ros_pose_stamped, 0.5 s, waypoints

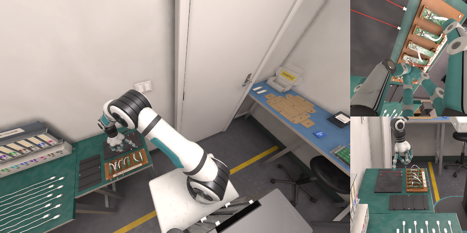R 503 355 920, -19 2 -98, -83 53 17, 0, tips 0 -6 143, 89 -29 145, 7 6 144, -6 5 144, -90 -29 145. Base. Camera 13 158 1731, 58 -26 -77, -40 -92 0
pose: {position: {x: 0.5026, y: 0.3548, z: 0.9200}, orientation: {x: 0.484, y: -0.870, z: -0.056, w: 0.075}}
gripper: {position: 0.0000}
thumb: {thumb_x: 0.0000, thumb_y: -0.0062, thumb_z: 0.1427}
index: {index_x: 0.0893, index_y: -0.0288, index_z: 0.1447}
middle: {middle_x: 0.0065, middle_y: 0.0057, middle_z: 0.1438}
ring: {ring_x: -0.0060, ring_y: 0.0054, ring_z: 0.1437}
little: {little_x: -0.0898, little_y: -0.0293, little_z: 0.1447}
base: {forward: 0.0000, left: 0.0000, turn_left: 0.000}

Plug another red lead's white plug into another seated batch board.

pose: {position: {x: 0.4916, y: 0.3626, z: 0.9084}, orientation: {x: 0.752, y: -0.637, z: -0.051, w: 0.160}}
thumb: {thumb_x: 0.0000, thumb_y: -0.0052, thumb_z: 0.1419}
index: {index_x: 0.0891, index_y: -0.0287, index_z: 0.1448}
middle: {middle_x: 0.0038, middle_y: 0.0051, middle_z: 0.1430}
ring: {ring_x: -0.0036, ring_y: 0.0044, ring_z: 0.1427}
little: {little_x: -0.0895, little_y: -0.0293, little_z: 0.1449}
